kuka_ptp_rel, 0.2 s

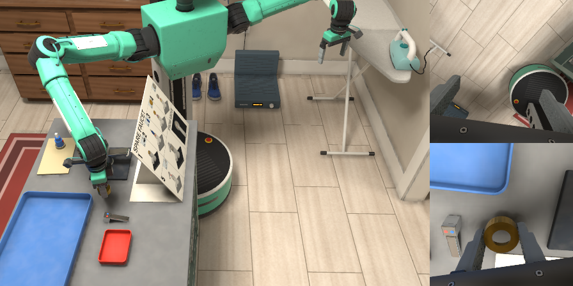R joints -39 118 13 89 -65 63 -69, 555 -571 70, -1 0 -100, -96 26 1, 43. L joints 144 70 -127 104 108 -100 30, 510 468 266, 0 0 -100, 0 -100 0, 110. Torso joints 618. Base. Camera 1519 -688 1187, -61 36 -70, 50 87 1

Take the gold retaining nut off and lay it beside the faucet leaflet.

R: PTP_REL {A1 -5.28, A2 3.08, A3 0.34, A4 -0.43, A5 1.84, A6 -5.11, A7 11.32}
R: GRIP(33.6)
L: PTP_REL {A1 0.04, A2 0.03, A3 0.01, A4 0.06, A5 0.00, A6 -0.03, A7 0.04}
